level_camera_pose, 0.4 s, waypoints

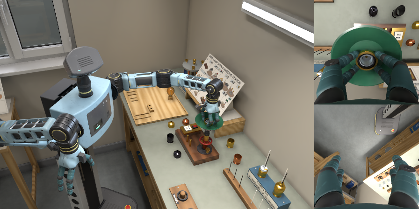R -279 752 599, 0 100 0, 37 0 93, 112, tips 19 -66 131, 19 66 131, -19 66 131, -19 -66 131. L 282 921 1097, 0 100 0, -32 0 95, 34, tips 19 25 131, 19 -25 131, -19 -25 131, -19 24 130. Base. Camera 1175, 0 59 80, 100 0 0
R430688400500600500537500593112t500500500i500500500m500500500r500500500 L571730524500600500468500595034t500500500i500500500m500500500r500500500 B500500500

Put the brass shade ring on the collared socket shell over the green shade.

L571731524500600500468500595018t500488496i500519494m500517495r500483494
